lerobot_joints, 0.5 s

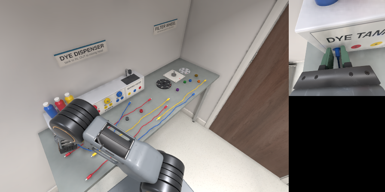R joints -31 52 101 41 -37 158, 608 247 61, 86 6 -51, 9 -100 3, 23. Torso joints 515. Base. Camera 6 117 747, 57 -43 -70, -60 -80 0
{"j1.pos": -31.3, "j2.pos": 52.3, "j3.pos": 101.1, "j4.pos": 40.6, "j5.pos": -36.7, "j6.pos": 158.1, "grip.pos": 25, "t1.pos": 515.3, "forward.pos": 0.0, "left.pos": 0.0, "turn_left.pos": 0.0}

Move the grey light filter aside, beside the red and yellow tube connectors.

{"j1.pos": -32.0, "j2.pos": 46.3, "j3.pos": 110.0, "j4.pos": 43.7, "j5.pos": -38.9, "j6.pos": 159.4, "grip.pos": 25, "t1.pos": 515.3, "forward.pos": 0.0, "left.pos": 0.0, "turn_left.pos": 0.0}
